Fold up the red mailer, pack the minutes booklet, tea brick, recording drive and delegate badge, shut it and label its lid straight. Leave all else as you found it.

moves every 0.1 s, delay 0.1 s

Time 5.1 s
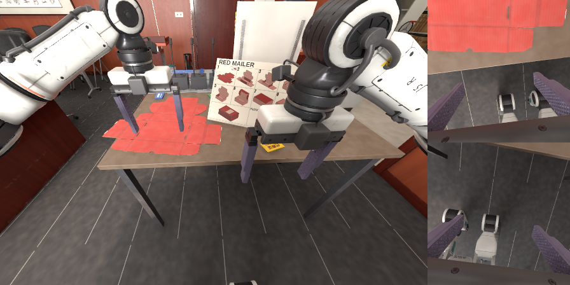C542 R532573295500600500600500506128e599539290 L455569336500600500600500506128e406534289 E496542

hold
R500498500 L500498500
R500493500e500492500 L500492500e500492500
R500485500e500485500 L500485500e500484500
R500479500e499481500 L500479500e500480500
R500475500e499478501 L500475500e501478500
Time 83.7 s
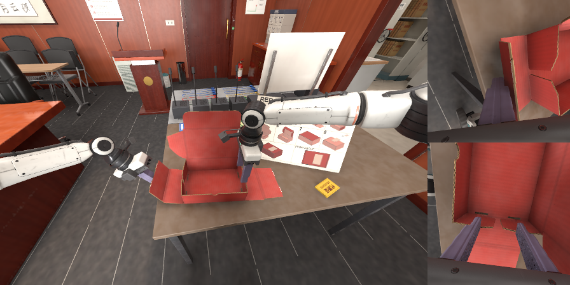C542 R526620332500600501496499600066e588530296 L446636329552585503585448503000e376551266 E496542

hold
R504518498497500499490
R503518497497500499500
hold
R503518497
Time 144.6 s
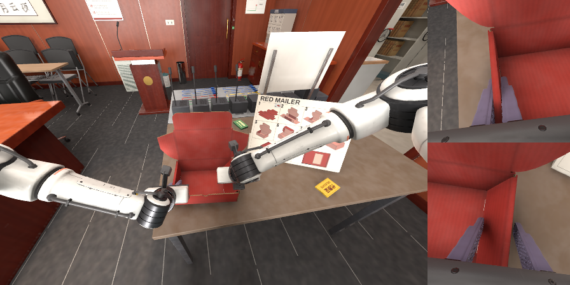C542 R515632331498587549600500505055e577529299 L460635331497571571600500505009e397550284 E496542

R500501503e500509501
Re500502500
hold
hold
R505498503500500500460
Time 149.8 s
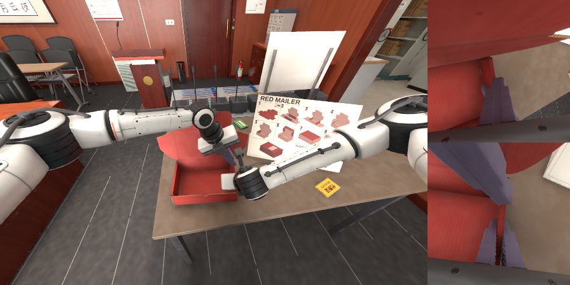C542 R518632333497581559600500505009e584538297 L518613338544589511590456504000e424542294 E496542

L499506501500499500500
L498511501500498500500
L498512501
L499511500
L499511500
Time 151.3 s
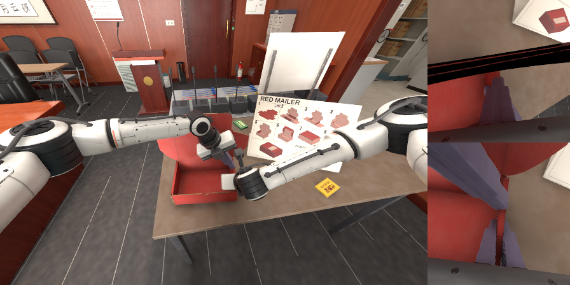C542 R518632334497581559600500505009e584538298 L517618339546588512588453505000e422547295 E496542

hold
R500502499499499500508 L496522500
R500502500500498500500 L495523500
R499503500501498500500 L495524500
R499504500502499500500 L495525500
R500505500503499501500
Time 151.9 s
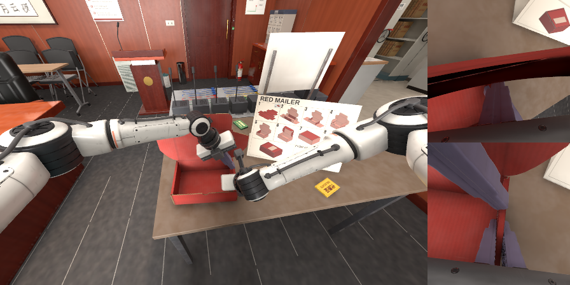C542 R518632334497580560600500506010e584539298 L517619339547588512588452505000e422547295 E496542

R499507500504499501500
R500508500504499500500
R499509499503498500500
hold
R500508499501499500500e502509499
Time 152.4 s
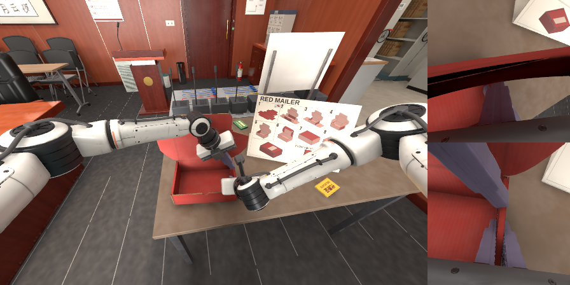C542 R518633335496575566600500506010e584542299 L517619340547588512588452505000e422547295 E496542

R500508499501499500500e502509499
Re501507499
hold
hold
R499503499499498500530 L495515500
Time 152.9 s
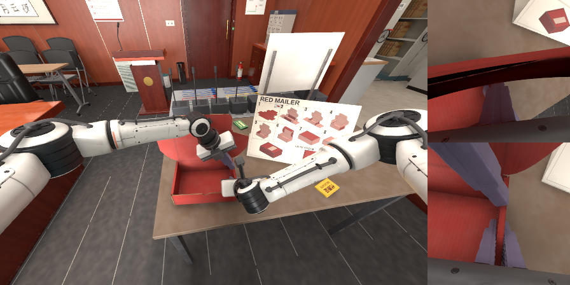C542 R518634335496574567600500505010e584545298 L517619340547588512588452505000e422547295 E496542

R499501499 L495505500
L492489499
R500500500 L491472496501499503500e493478500
L481470491503499503500e480474497
R501499500 L468481486503499503500e468479491
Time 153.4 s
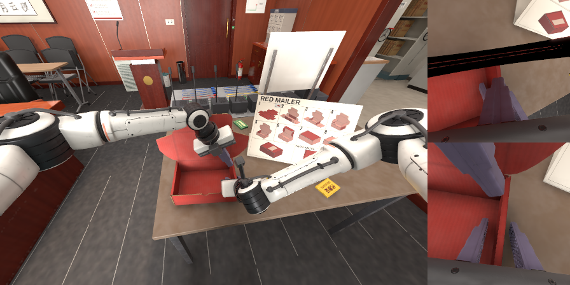C542 R518634333495574567600500507040e584544297 L513611337543589513590456506000e420542294 E496542

R500493500 L459488484503498503500
R500483500 L456491482504498504500
R500470500 L455493480504498504500
R501459501500499499500e507471496 L455493481504498504500
R506456505499495494500e509462494 L455493481504499504500e464490474
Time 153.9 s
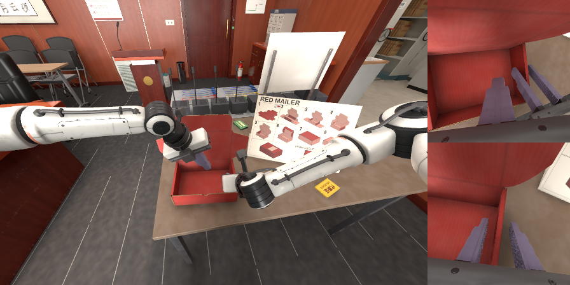C542 R518623333495574567600500507040e587540296 L490605328536591522592461506000e399534286 E496542

R514458511499490488500e513459489 L457493481503499503500e466489473
R523462518498484482500 L467494486503499503500
R530468522496478476500 L478498491502499502500
R533470525495475474500 L489499496
R533470526494474473500
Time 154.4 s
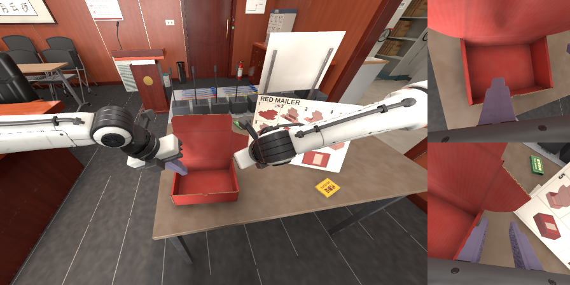C542 R530602342500578562588471536040e595517289 L472602321532590528593465506000e382530273 E496542

R533469526494473474500 L500500500499500501500
R533470526494472474500 L500501500
R532471528495472475500e510497490
R530472530496472476500e511508496
R528474533497472476500e503503499
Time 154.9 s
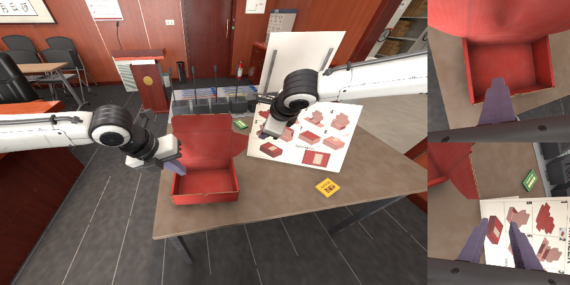C542 R548584357508583555537446576040e601506279 L472602321531591528594466506000e382530273 E496542

R525475537499472475500
R523475539499472474500
R522475540499473474500
R523475541498473474500e489503510
R523475541497473474500e487505512
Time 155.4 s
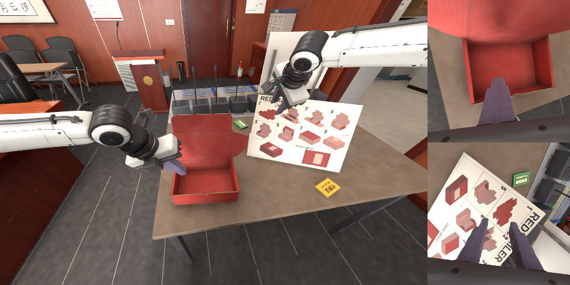C542 R562570378517580558467449580040e598506281 L472602321531591528594466506000e382530273 E496542

R523475540497474473500
R522475540497474473500
R520475540496475474500
R519477537496477475500
R515483528497483481500
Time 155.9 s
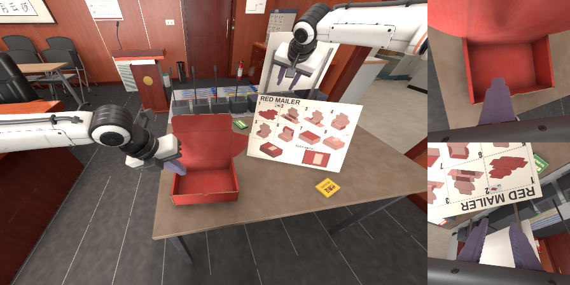C542 R574556399526575561417486553040e588508288 L472602321531591528594466506000e382530273 E496542

R510489518498489488500
R504494509500494493500
R501498503
hold
hold
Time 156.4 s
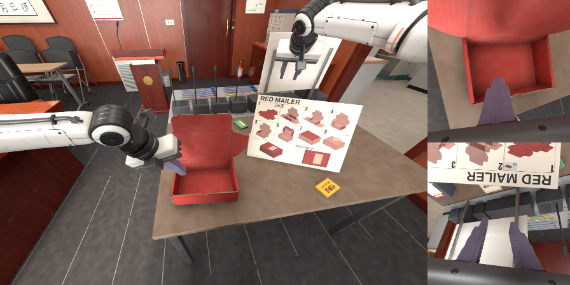C542 R578552406529572563409501541040e582510292 L472602321531591528594466506000e382530273 E496542

hold
B500500503
B500500509
B501500515
B501500521
R499500501 B501500527
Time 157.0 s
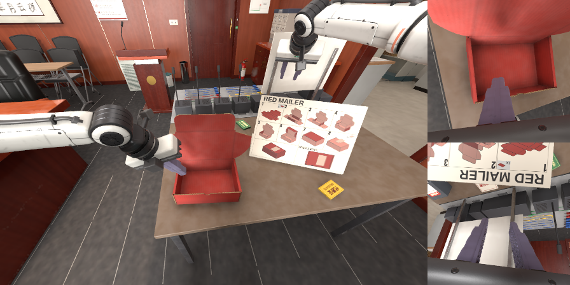C542 R578552406529572563409501541040e582510292 L472602321531591528594466506000e382530273 E496542

B501500533
R498500500 B502500539
L499500500 B502500544
B502500549
B502500554
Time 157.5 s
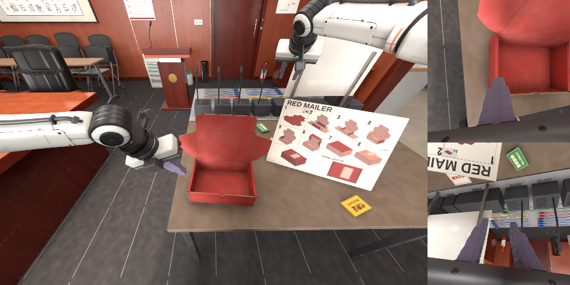C542 R578552406529572563409501541040e581510292 L472602321531591528594466506000e382530272 E496542

B502500558
R499500500 B502500562
B503500566
B503500570
L499500500 B503501573
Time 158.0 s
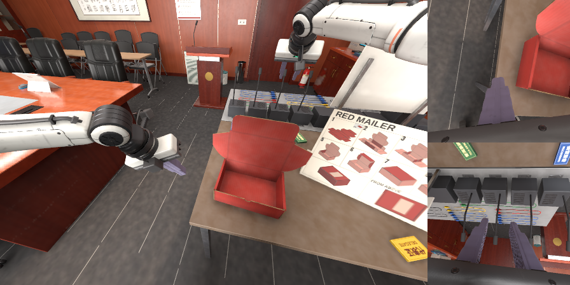C542 R578552406529572563409501541040e581510293 L471602321531591528594466506000e382530272 E496542

B503501576
R499499500 L499500499500499500500 B503500578
B503500580
B503500581
R500500500 B503500582
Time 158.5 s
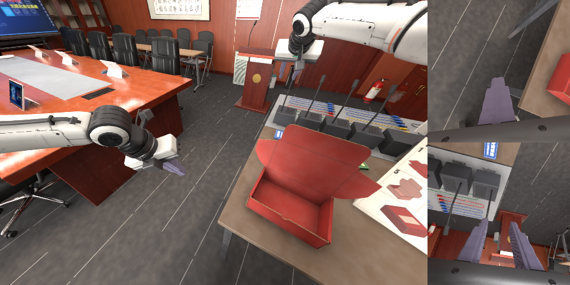C542 R577552406529572563409501541040e581510293 L471602320531591528594466507000e382530272 E496542

B503500583
B503500583
B503500582
B504501581
B504501580
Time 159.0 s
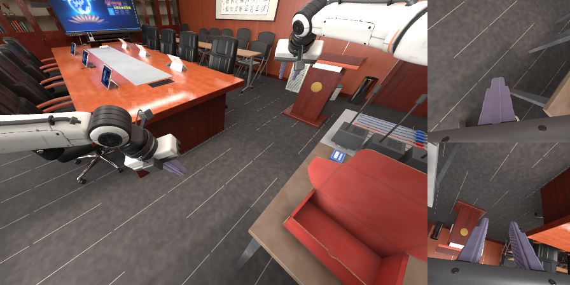C542 R577552406529572563409501541040e581510293 L471602320531591528594466507000e382530272 E496542

B503500578
B502500575
B503500573
L501500500 B503500570
B503500566
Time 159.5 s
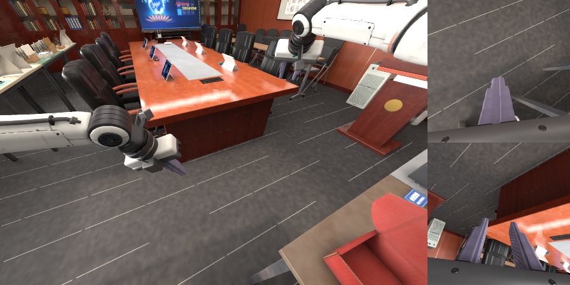C542 R577552406529572563409501541040e581510293 L471602320531591528594466507000e382530272 E496542

B502500562
B502500558
R501500500 B502500554
R501500500 B502500549
B502500543
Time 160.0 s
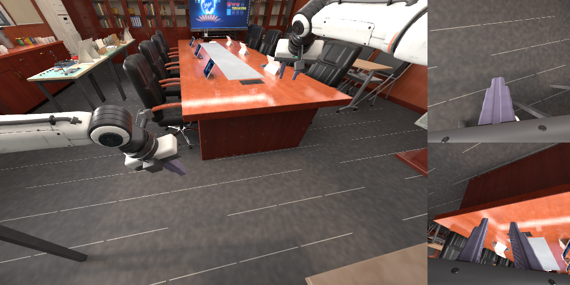C542 R578552406529572563409501541040e581510293 L471602320531591528594466507000e382530272 E496542

B502500538
R501500500 B501500532
B501500527
R501500499 L501500500 B501500521
L501500500500501500500 B501500515
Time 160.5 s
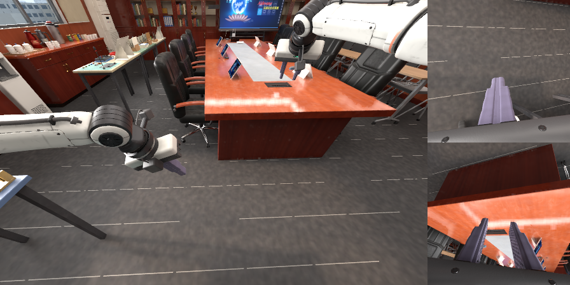C542 R578552406529572563409501541040e581510292 L471602320531591528594466507000e382530272 E496542

R502500500 L501500501 B500500508
hold
B496500500
B490500499
B484500499
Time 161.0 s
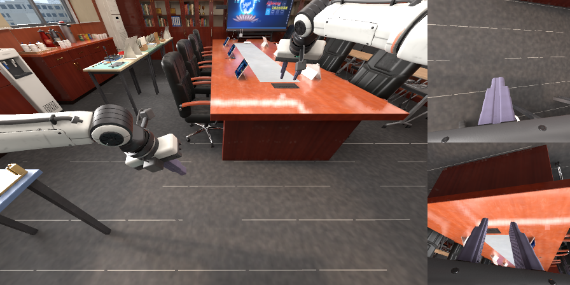C542 R578553406529572563409501541040e582510292 L472602321532591527594466506000e382530272 E496542

L500499498 B478500500
B472500500
B466500499
B461501498
B456501498
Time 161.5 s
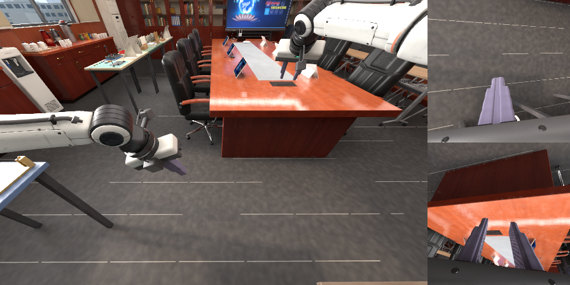C542 R578553406529572563409501541040e582510292 L472602320532591527594466506000e382530272 E496542

B452500498
B448500498
B444500498
B440500498
B437500498
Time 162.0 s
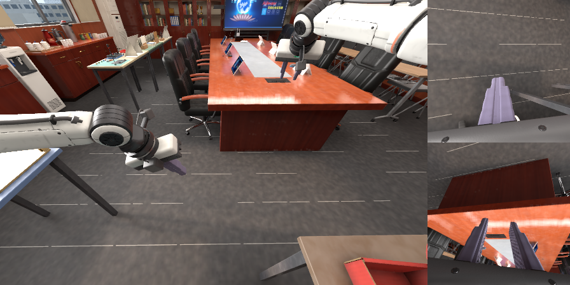C542 R578553406529572563409501541040e582510292 L472602320532591528594466506000e382530272 E496542

B434500498
B432500497
B430500497
B429500497
B429500498
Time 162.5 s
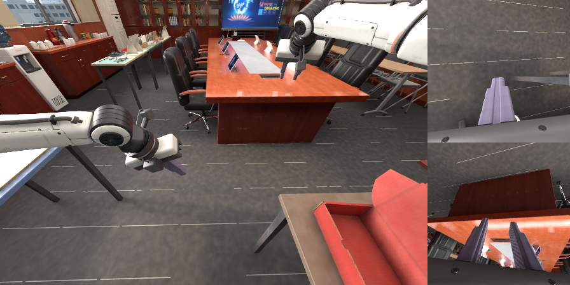C542 R578552406529572563409501541040e582510292 L472602320532591528594466506000e382530272 E496542

B429500498
B429500497
B430501497
B432501497
B434500498
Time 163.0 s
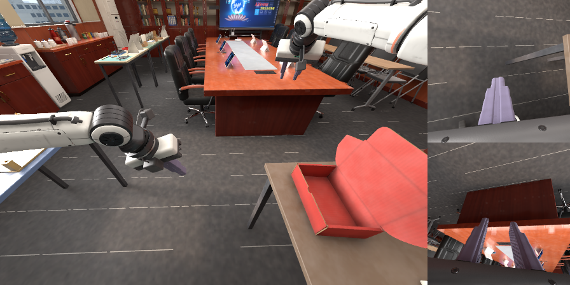C542 R578552406529572563409501541040e582510292 L472602321532591528594466506000e382530273 E496542

B436500498
B439500498
B442500498
B446500498
B450500498
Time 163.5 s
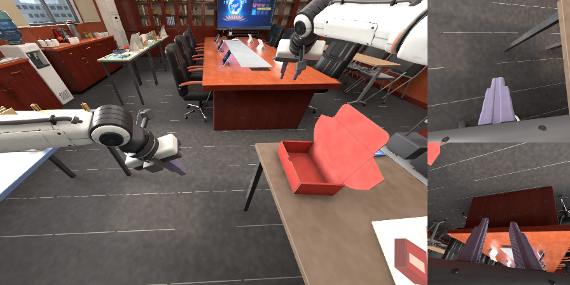C542 R578552406529572563409501541040e582510292 L472602321532591528594466506000e382530273 E496542

B455500498
B460500498
B465500499
B471500499
B477500499
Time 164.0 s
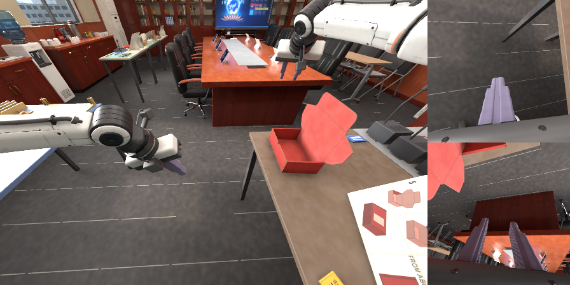C542 R578552406529572563409501541040e582510292 L472602321532591528594466506000e382530273 E496542

B482500499
B488500500
B494500500
B499500497
B502500488
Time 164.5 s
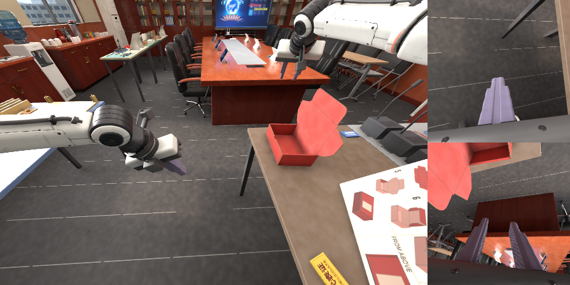C542 R578552406529572563409501541040e582510293 L472602321532591528594466506000e382530273 E496542

B503500476
R502500499 L501500500 B503500465
R502500499 B505500455
L501500500 B506500445
R501501501 B507499437
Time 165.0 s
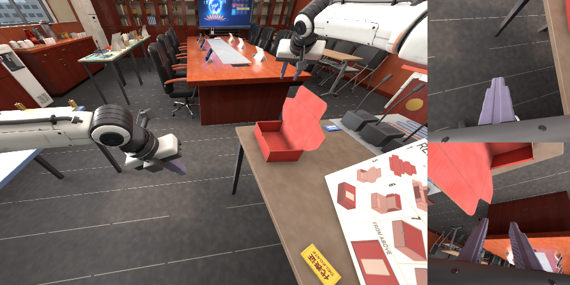C542 R579552406529572563409501541040e582510292 L472602321532591528594466506000e382530273 E496542

L501500500 B508499432
R502500499 B508499428
B508500425
L500500500 B508500424
B509499426
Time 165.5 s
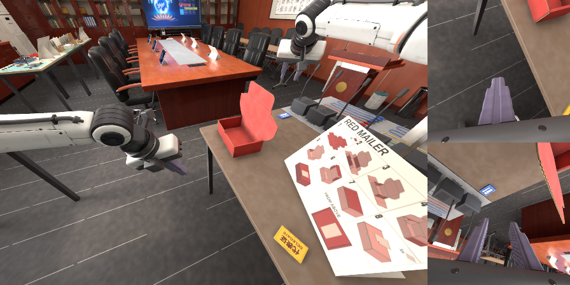C542 R579552406529572563409501541040e583510292 L472602320532591527594466506000e382530273 E496542

B508499429
B508500434
B507500441
B506500449
R499500500 B504500458
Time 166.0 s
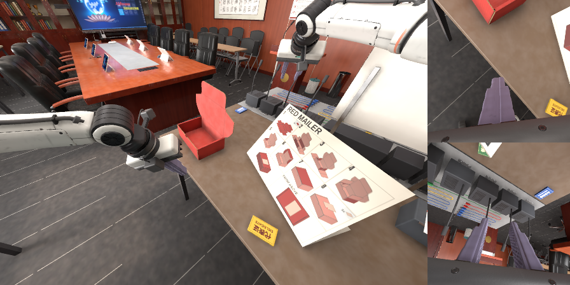C542 R579552406529572563409501541040e583510292 L472602321531591527594466506000e382530273 E496542

R499500500 B503500469
R498499500 B502500481
L499500500 B501500492
R498500501 L498500500
hold
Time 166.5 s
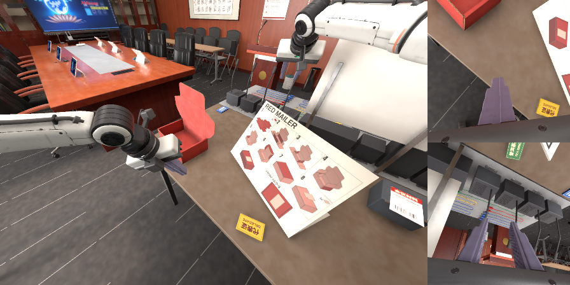C542 R579552406529572563409501541040e582510292 L472602321531591528594466506000e382530273 E496542

hold
hold
R504505497499501501540
R509512492499502501540
R517521486498503502540
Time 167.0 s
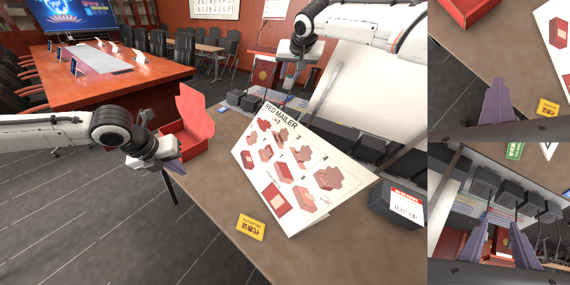C542 R579553406529572563409501541040e582510292 L472602321532591528594466506000e382530273 E496542

R524528482496504503540
R526533479495504504540
R527536478495505504540
R528536477495505504540e524508489
R528535477495505504540e522507488
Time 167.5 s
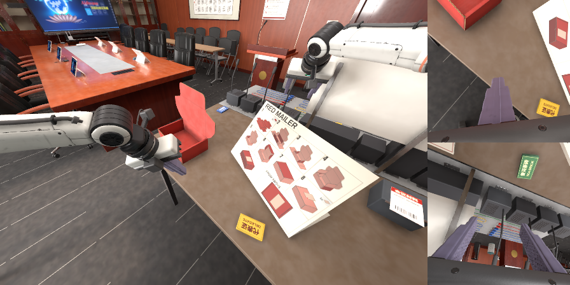C542 R591569395529578556412499548080e596514287 L472602321532591528594465506000e382530273 E496542

R527535477496506504540
R527536477495506503540
R528535478495505503523e520519489
R528535478495505503500
R528535477495506503500
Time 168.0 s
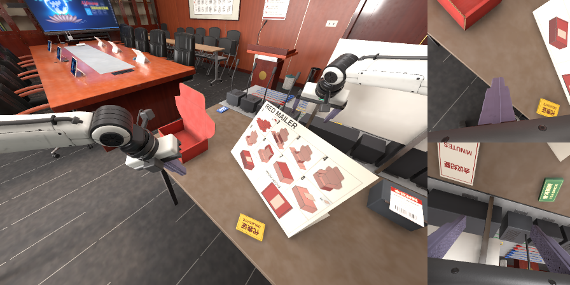C542 R606589383529584546418497557120e608521280 L472602321532591528594465506000e382530273 E496542

R527535477495506503500
R527535477496506502500
R527535478496505502500
R527534479495505502500
R525531480496506502500
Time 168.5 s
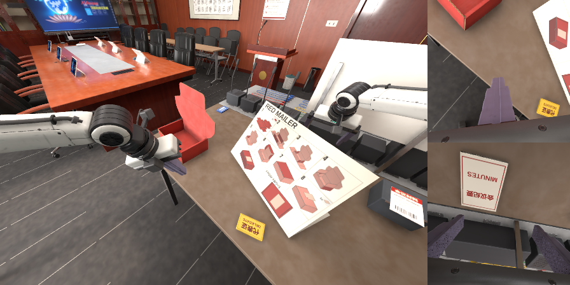C542 R622608370529589535425499566128e615530274 L472602321532591528594466506000e382530273 E496542

R518523485497504502500
R511514491498502501500
R505506496
hold
R500500500
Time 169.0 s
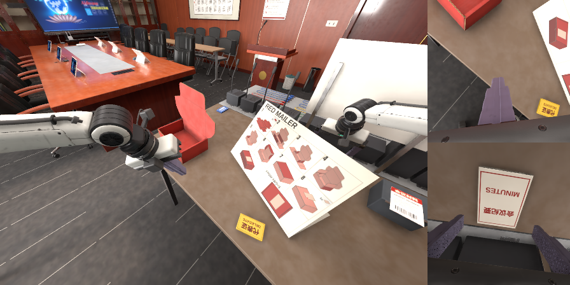C542 R630619363529591529429500570128e618534272 L472602321532591528594466506000e382530273 E496542

hold
R500502500
R501512501
R502523502500501500500
R503532502
R502534503
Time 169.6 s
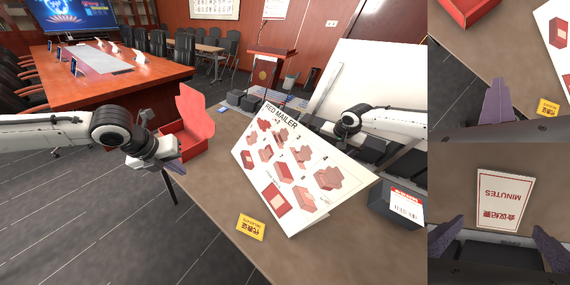C542 R631625363529591528430500571128e617536274 L472602321532591528594466506000e382530273 E496542

R501525502
R500514501
R500506500
hold
hold
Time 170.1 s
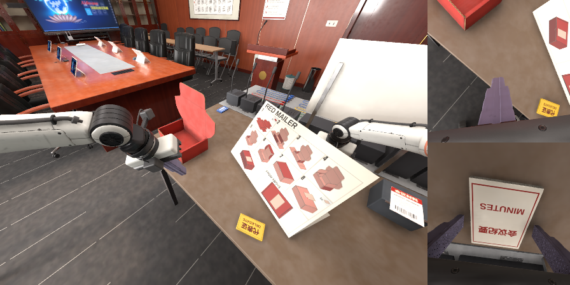C542 R631636364529591529430500571128e614542277 L472602321532591528594466506000e382530273 E496542

R501500499500500500460
R501500499500500500460
R500500500500500500460
hold
R500500500500500500460
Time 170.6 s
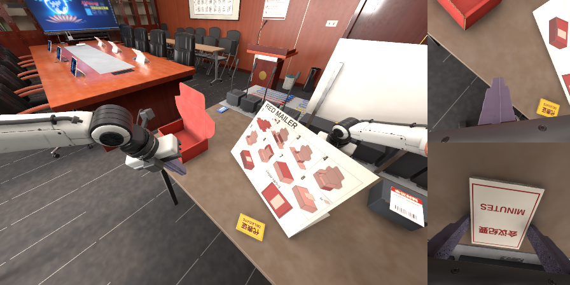C542 R632637364529591529430500571104e614542277 L472602321532591528594466506000e382530273 E496542

R500500500500500500490
R500500500500500500490
R500500500500500500490
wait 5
R500492500
R499483500
R496469498
R492457496500499501500
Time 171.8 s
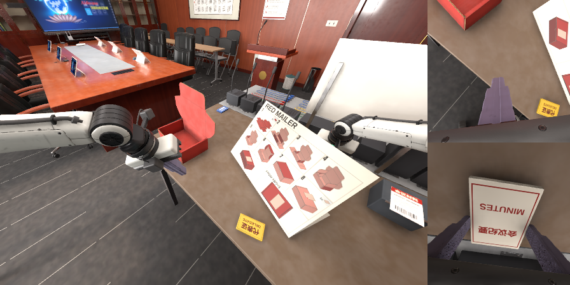C542 R631631363529591529430500571104e615540276 L472602321532591528594466506000e382530273 E496542

R488451495500497501500
R485451493499497501500e508479487
R483450492499497501500
R483449492499497501500
R483449492500497501500
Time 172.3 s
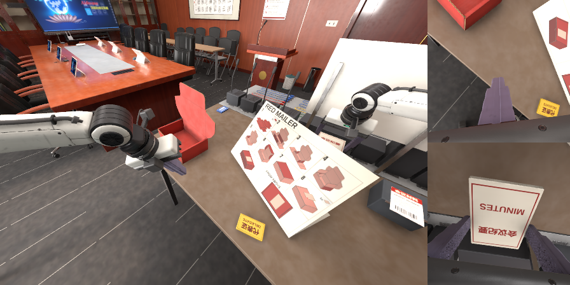C542 R624604360526592530426499567104e621530268 L472602321532591528594466506000e382530273 E496542

R482450492500497501500
R483450492499497501500
R483449492499497501500e498482496
R482449492500497501500
R482450492500497501500
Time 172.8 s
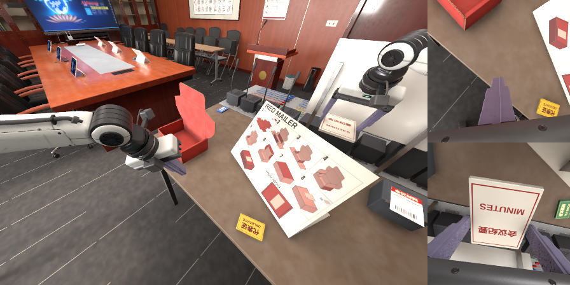C542 R614576355523592532422497563104e622522263 L472602321532591528594466506000e382530273 E496542

R482451492499497501500
R480454491499496501500
R473464488500495502500e496485497
R466476486501495502500
R459488483501494502500
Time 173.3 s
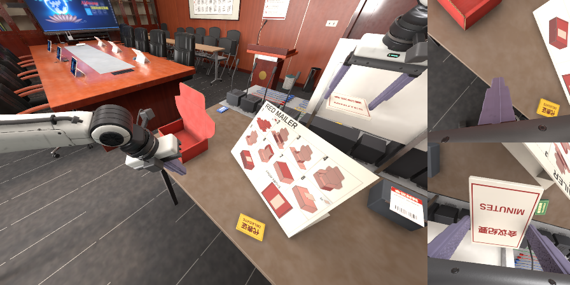C542 R601552350518592534418495556104e619514263 L472602321532591528594466506000e382530273 E496542

R452497481500493502500
R450500479500492502500
R450501479500492503500e497493500
R451503480501492503500
R451506481501493502500
